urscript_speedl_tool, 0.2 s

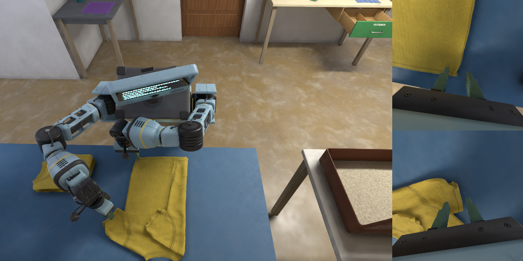R -364 943 357, 5 100 -2, -88 6 47, 38. L -307 942 634, 5 100 0, -100 5 4, 38. Base. Camera 1000, 0 76 65, 100 0 0

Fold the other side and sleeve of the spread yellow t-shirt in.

speedl(in_tool([-0.009, 0.011, 0.119, 0.00, 0.00, 0.00]), a=5) # right
rq_move(166) # right
speedl(in_tool([-0.001, -0.003, 0.120, 0.00, 0.00, 0.00]), a=5) # left
rq_move(167) # left
set_base([0.000, 0.000, 0.00])
